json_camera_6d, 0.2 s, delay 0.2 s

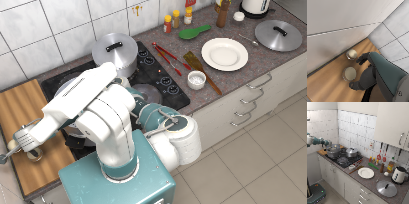R -487 182 1093, 1 57 82, -75 -54 38, 67, tips 16 5 125, 24 88 126, 6 87 126, -10 40 66, -21 39 60. Base. Camera 1084, -1 -57 -82
{"arm": {"position": [-0.487, 0.182, 1.093], "rotation": [-0.657, 0.620, -0.428, -0.753, -0.536, 0.381], "gripper": 0.067, "thumb": [0.016, 0.005, 0.125], "index": [0.024, 0.088, 0.126], "middle": [0.006, 0.087, 0.126], "ring": [-0.010, 0.040, 0.066], "little": [-0.021, 0.039, 0.060]}, "base": [0.000, 0.000, 0.000]}

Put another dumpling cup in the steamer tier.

{"arm": {"position": [-0.488, 0.202, 1.124], "rotation": [-0.657, 0.620, -0.428, -0.754, -0.535, 0.381], "gripper": 0.067, "thumb": [0.016, 0.005, 0.125], "index": [0.024, 0.088, 0.126], "middle": [0.006, 0.088, 0.126], "ring": [-0.010, 0.041, 0.066], "little": [-0.021, 0.039, 0.060]}, "base": [0.000, 0.000, 0.000]}
